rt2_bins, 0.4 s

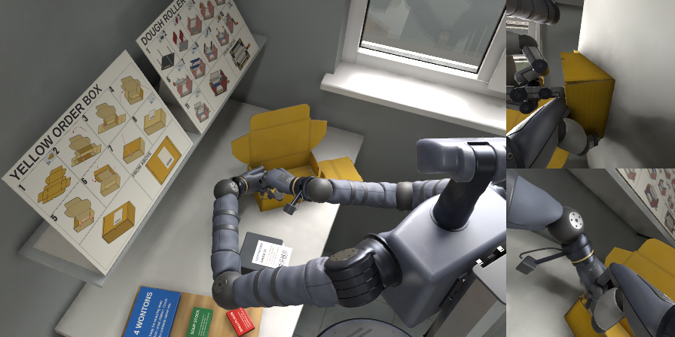R 526 161 81, 36 22 -91, 87 27 41, 0, tips 21 44 81, 17 49 125, 6 43 75, -10 40 66, -22 39 60. L 624 142 27, 71 -26 -65, 35 94 1, 16, tips 14 -31 124, 21 -62 126, 4 -62 125, -13 -62 122, -27 -65 109. Base. Camera -261 660 1286, 56 -33 -76, -51 -86 0

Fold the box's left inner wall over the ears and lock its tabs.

0 123 110 155 128 128 127 255 128 128 128 128 128 128 128 128 128 128 128 128 128 128 128 124 129 145 128 128 122 219 129 128 128 128 128 128 128 128 128 128 128 128 128 128 128 128 128 128
